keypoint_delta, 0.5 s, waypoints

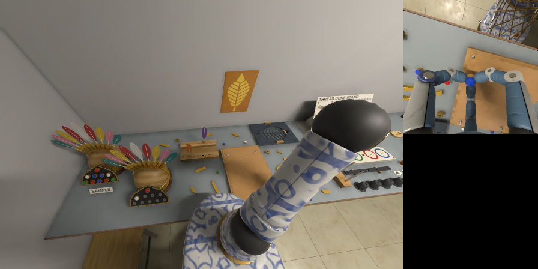R 410 704 262, 1 100 0, -99 1 15, 16, tips 0 -17 132, 14 8 131, -13 8 131. Base. Camera 1609, 0 74 67, 100 0 0

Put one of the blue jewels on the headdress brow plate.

R326439553484500505512499500t500504497i493496495m507496495 B500500500
